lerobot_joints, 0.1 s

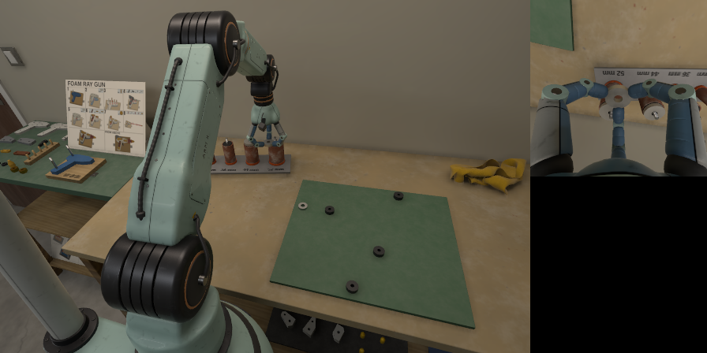R joints -4 40 76 -1 58 -68, 591 37 132, 0 -1 -100, 30 95 -1, 31, tips 0 -25 132, 21 11 132, -20 11 132. Torso joints 300. Base. Camera -204 -253 664, 73 29 -62, 30 -95 -9
{"j1.pos": -3.8, "j2.pos": 39.6, "j3.pos": 76.0, "j4.pos": -1.2, "j5.pos": 58.1, "j6.pos": -68.0, "grip.pos": 22, "thumb_x.pos": 0.0, "thumb_y.pos": -24.7, "thumb_z.pos": 132.1, "index_x.pos": 20.6, "index_y.pos": 11.2, "index_z.pos": 132.1, "middle_x.pos": -19.8, "middle_y.pos": 11.2, "middle_z.pos": 132.5, "t1.pos": 300.1, "forward.pos": 0.0, "left.pos": 0.0, "turn_left.pos": 0.0}

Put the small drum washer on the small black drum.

{"j1.pos": -8.4, "j2.pos": 41.7, "j3.pos": 70.9, "j4.pos": -1.4, "j5.pos": 61.2, "j6.pos": -63.4, "grip.pos": 12, "thumb_x.pos": 0.0, "thumb_y.pos": -22.7, "thumb_z.pos": 130.6, "index_x.pos": 16.0, "index_y.pos": 9.1, "index_z.pos": 129.8, "middle_x.pos": -16.1, "middle_y.pos": 8.7, "middle_z.pos": 130.0, "t1.pos": 300.0, "forward.pos": -0.1, "left.pos": -0.2, "turn_left.pos": 0.0}
